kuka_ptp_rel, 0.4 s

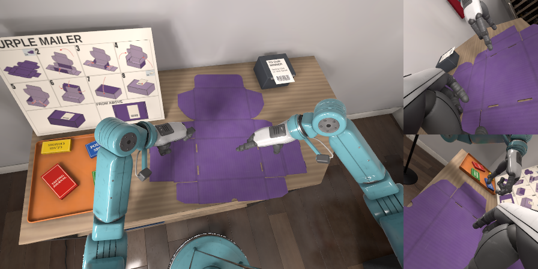R joints 53 30 -41 100 76 -85 -33, 467 -101 96, -1 0 -100, 13 99 0, 72, tips 15 -12 123, 15 105 124, 6 44 74. L joints 36 15 -9 106 53 -97 -29, 494 142 100, 3 -12 -99, -51 85 -12, 28, tips 16 -17 115, 16 -75 108, 6 -43 73. Torso joints 319. Base. Camera 261 140 694, 40 -11 -91, -8 -99 8

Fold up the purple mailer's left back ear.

R: PTP_REL {A1 -1.92, A2 -6.51, A3 -4.84, A4 -11.47, A5 -2.83, A6 5.17, A7 -11.66}
R: GRIP(71.7)
L: PTP_REL {A1 11.75, A2 -0.77, A3 -3.46, A4 -24.27, A5 11.63, A6 -0.90, A7 -25.16}
L: GRIP(29.7)
L: SET_thumb({thumb_x -0.2, thumb_y -1.5, thumb_z -7.3})
L: SET_index({index_x 0.1, index_y -1.1, index_z 0.5})
L: SET_middle({middle_x 0.5, middle_y 0.0, middle_z 1.4})
